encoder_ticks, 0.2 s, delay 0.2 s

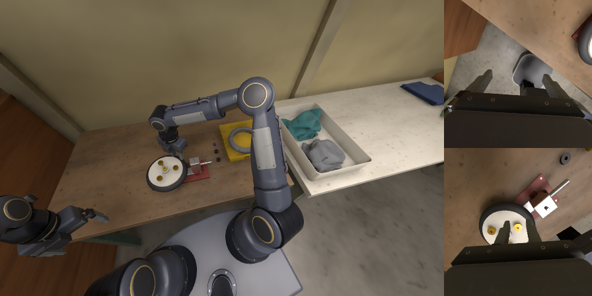R joints -7 51 38 87 -48 71 107, 466 16 943, 0 1 -100, -72 -69 0, 34. L joints 0 -15 -17 129 -27 62 16, 252 338 991, 0 0 -100, 36 -93 0, 110. Torso joints 503. Base. Camera 40 -27 1508, 55 -23 -80, -38 -92 0
1970,2630,2479,3037,1507,2860,3271,34,2047,1882,1850,3510,1744,2750,2228,110,503,0,0,2048

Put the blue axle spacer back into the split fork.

2126,2602,2465,3025,1492,2843,3108,34,2047,1882,1851,3510,1743,2750,2229,110,503,0,0,2048
